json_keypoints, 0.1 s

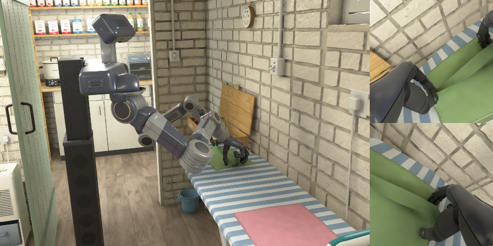R 536 -84 65, 1 0 -100, 100 3 1, 60, tips 15 9 125, 24 84 126, 6 84 125, -10 40 66, -21 39 59. L 516 103 92, 1 -13 -99, -100 2 -1, 0, tips 14 -33 123, 18 -46 124, 6 -49 122, -10 -43 56, -22 -42 51. Base. Camera -8 -1461 651, 22 94 -26, 97 -24 -3
{"right": {"points": [534.6, -83.8, 185.2, 495.7, -85.1, 64.9, 575.5, -82.7, 65.5], "thumb": [15.3, 9.4, 124.7], "index": [24.0, 84.0, 125.7], "middle": [6.3, 84.4, 125.0], "ring": [-9.7, 40.0, 65.7], "little": [-21.3, 39.0, 59.5]}, "left": {"points": [515.0, 118.9, 211.0, 505.9, 103.1, 92.0, 525.9, 102.7, 92.2], "thumb": [13.7, -33.0, 122.6], "index": [17.6, -46.0, 123.9], "middle": [5.6, -49.3, 121.9], "ring": [-10.1, -43.1, 55.6], "little": [-22.0, -41.8, 50.8]}, "base": [0.0, 0.0, 0.000]}

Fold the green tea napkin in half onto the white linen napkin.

{"right": {"points": [533.5, -83.9, 182.4, 495.6, -85.2, 61.8, 575.0, -82.8, 63.0], "thumb": [15.1, 9.4, 123.9], "index": [24.0, 83.9, 125.8], "middle": [6.3, 84.6, 125.1], "ring": [-9.7, 40.1, 65.6], "little": [-21.1, 39.0, 59.5]}, "left": {"points": [515.2, 118.7, 211.0, 506.0, 102.9, 92.0, 526.0, 102.4, 92.2], "thumb": [17.0, -49.7, 116.7], "index": [19.2, -36.1, 119.5], "middle": [5.3, -46.0, 120.0], "ring": [-10.0, -42.7, 55.8], "little": [-21.5, -41.5, 51.0]}}
